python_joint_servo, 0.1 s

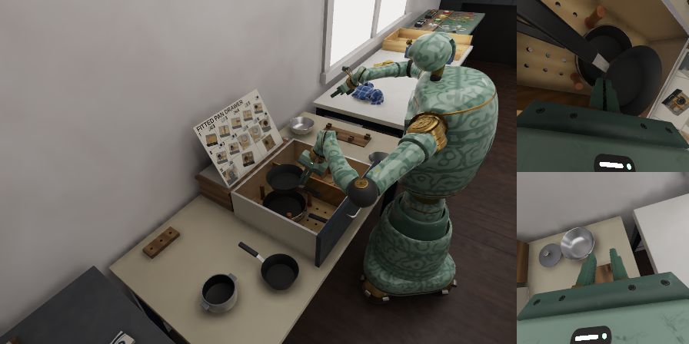R joints 56 71 -51 122 60 -86 -89, 551 -383 948, 70 -19 -69, -26 -97 0, 26. L joints 70 64 -67 124 88 -111 0, 487 327 900, 37 21 -90, 93 -9 36, 3. Torso joints 271. Base. Camera 158 1271 1768, 38 -68 -63, -90 -43 -8
right.servo_j([0.978, 1.247, -0.887, 2.138, 1.049, -1.498, -1.546])
right.gripper.move(0.026)
left.servo_j([1.229, 1.119, -1.175, 2.171, 1.536, -1.945, -0.001])
left.gripper.move(0.003)
torso.move(0.271)
base.move(0.000, 0.000, 0.000)

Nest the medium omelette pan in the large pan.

right.servo_j([0.977, 1.248, -0.887, 2.139, 1.048, -1.497, -1.546])
left.servo_j([1.161, 1.106, -1.209, 2.123, 1.444, -1.917, 0.115])
left.gripper.move(0.000)
